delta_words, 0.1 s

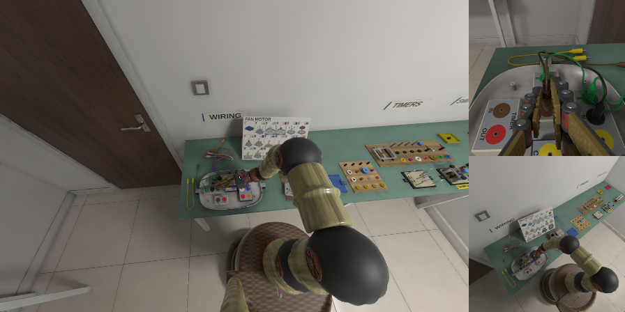R -89 858 361, -88 46 -8, -9 -1 100, 10. Base. Camera 932, 0 83 56, 100 0 0

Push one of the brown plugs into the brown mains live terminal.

R down 5 tipaway 0 close 5 B500500500
